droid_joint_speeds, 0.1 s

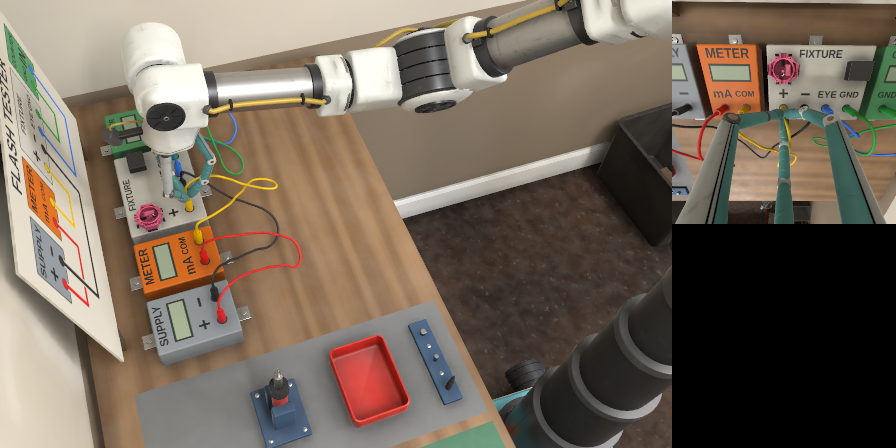R joints 31 29 -10 70 30 -97 116, 578 -479 90, 1 0 -100, -46 -89 0, 0, tips 0 -6 200, 4 2 200, -6 4 200. Torso joints 526. Base. Camera 577 194 981, -21 -51 -84, -95 31 5

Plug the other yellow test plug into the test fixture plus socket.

[-0.03, -0.02, -0.01, -0.06, -0.01, 0.08, -0.01, 1.00, 0.000, 0.000, 0.000, 0.010, 0.002, 0.010, 0.000, 0.000, 0.000, -0.001, 0.000, 0.000, 0.00]
